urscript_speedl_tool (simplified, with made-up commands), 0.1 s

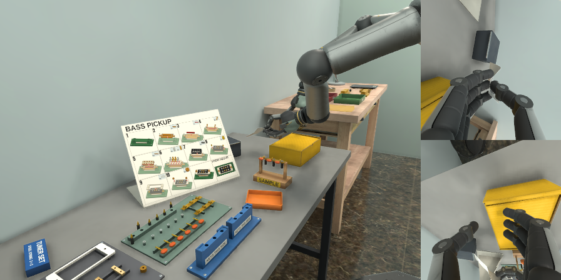R 399 391 1416, -28 95 -10, 66 12 -74, 46, tips 0 -32 145, 23 31 147, 0 31 147, -23 30 146. L 242 361 1252, -72 42 56, -31 -91 29, 0, tips 0 7 144, 23 -4 145, 0 -8 147, -23 -2 145. Base. Camera 516, -1 31 95, 100 4 0

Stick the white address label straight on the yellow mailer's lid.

right: speedl(in_tool([0.012, -0.004, -0.008, 0.02, 0.47, -0.30]), a=5)
right: rq_move(182)
right: set_thumb([0.000, 0.013, 0.000])
right: set_index([0.000, -0.015, 0.000])
right: set_middle([0.000, -0.020, 0.000])
right: set_ring([0.000, -0.014, 0.000])
left: speedl(in_tool([-0.220, -0.072, -0.191, 0.25, 0.30, -0.03]), a=5)
left: rq_move(255)
left: set_thumb([0.000, 0.000, 0.000])
left: set_index([0.000, 0.000, 0.000])
left: set_middle([0.000, 0.000, 0.000])
left: set_ring([0.000, 0.000, 0.000])
set_base([0.000, 0.000, 0.00])
